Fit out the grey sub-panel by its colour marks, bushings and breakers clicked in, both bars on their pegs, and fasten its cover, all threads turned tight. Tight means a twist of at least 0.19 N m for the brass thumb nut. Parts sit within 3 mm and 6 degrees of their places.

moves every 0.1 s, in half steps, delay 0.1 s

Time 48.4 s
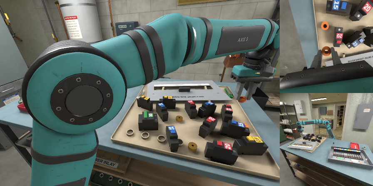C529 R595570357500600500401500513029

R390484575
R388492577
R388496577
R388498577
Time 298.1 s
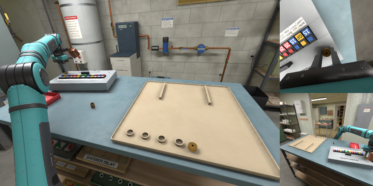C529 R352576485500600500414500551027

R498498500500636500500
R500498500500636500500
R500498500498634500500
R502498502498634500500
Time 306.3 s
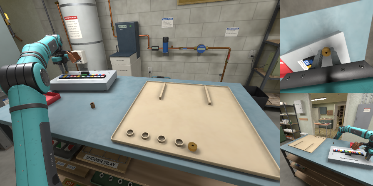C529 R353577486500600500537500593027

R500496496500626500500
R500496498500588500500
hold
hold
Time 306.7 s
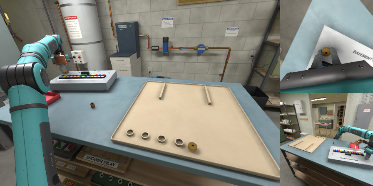C529 R352577486500600500587500549027

R500496498500502500500
hold
hold
R500496498500498500510
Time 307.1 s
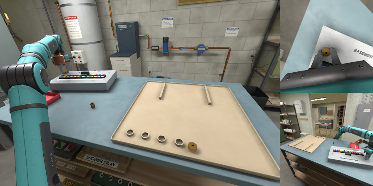C529 R352577486500600500588500547027

R500496498500498500509
hold
hold
R502496496500492500500
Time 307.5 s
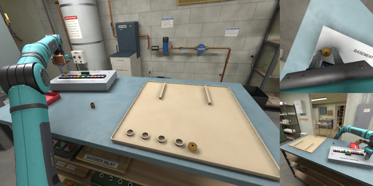C529 R352577486500600500588500548036

R502496496500454502500
R502498496500410502500
R500498498500380500500
R500498498502370500500
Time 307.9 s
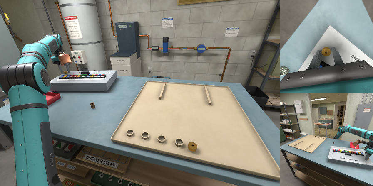C529 R353577486499600499567501574036

R498496498502368500500
R500496496502368500500
R500496496502368500500
R500498496500368500500
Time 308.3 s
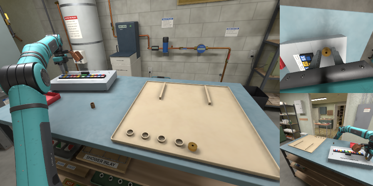C529 R352577486500600500492500600036

R502496498500368500500
R502496498500368500500
R502496498502368502500
R500496496502368502500
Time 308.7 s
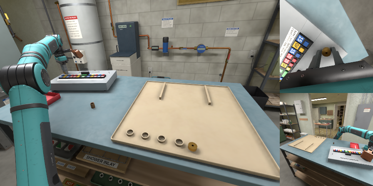C529 R353578486500600499421501562036

R500496496502368502500
R500496496502368500500
R500496498500368500500
R500496498500368500500
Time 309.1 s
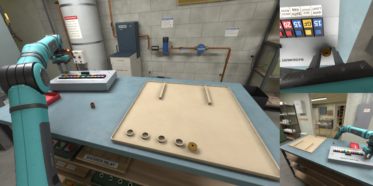C529 R352577486500600500401500484036

R500498498500368500500
R502498498500368502500
R502496496500368502500
R502496498500368502500
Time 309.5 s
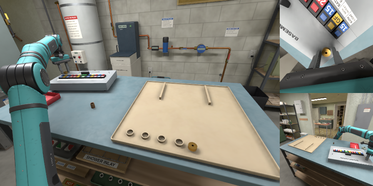C529 R352577486500600500445500417036

R500496496500368500500
R500496496500368500500
R500496496500368500500
R500496498500368500500
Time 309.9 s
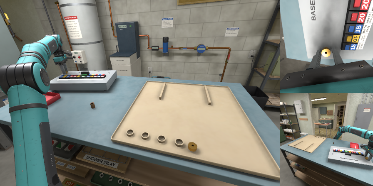C529 R352577486500600500523500403036

R500496498500368500500
R500496498500368500500
R500498498500368500500
R502498498500376498500
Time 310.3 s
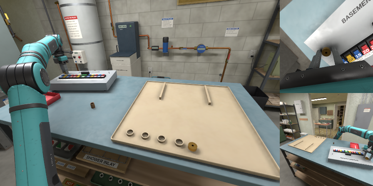C529 R352577486499600500587501451036

R502498496500414498500
R500496496500458498500
hold
R500496498500500500464
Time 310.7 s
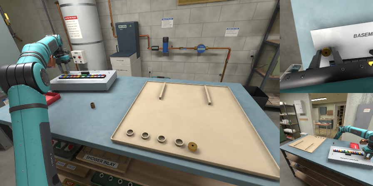C529 R352577486500600500600500498036

hold
hold
hold
R500496498500508500500
R500496498500546500500
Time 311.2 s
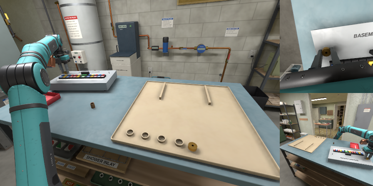C529 R352577486500600500600500497027

R500496498500590500500
R502496498500622500500
R502496498500630500500
R502496498500632500500
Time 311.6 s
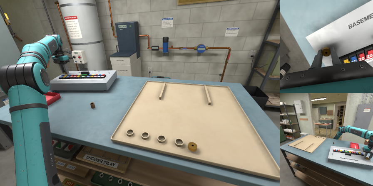C529 R352577486500600500589500455027

R502496498500632500500
R502496496500634500500
R502496496500632500500
R502496496500632500500
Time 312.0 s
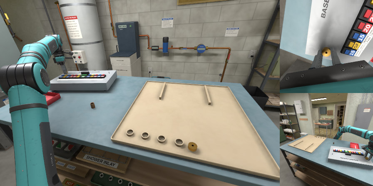C529 R352577486500600500528500404027

R502496496500632500500
R502496496500634500500
R502496496500634500500
R502496496500634500500
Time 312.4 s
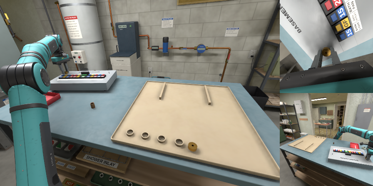C529 R352577486500600500449500414027

R502496496500632500500
R502496496500632500500
R502496496500632500500
R502496496500634500500
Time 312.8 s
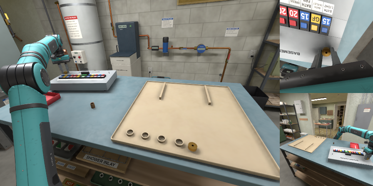C529 R352578486500600500402500479027

R502496496500634500500
R502496496500632500500
R502496496500632500500
R500496496500632500500
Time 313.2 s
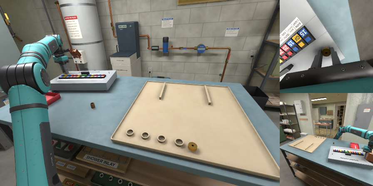C529 R352578486500600500418500558027

R500496496500634500500
R500496496500632500500
R500496496500632500500
R500496496500632500500
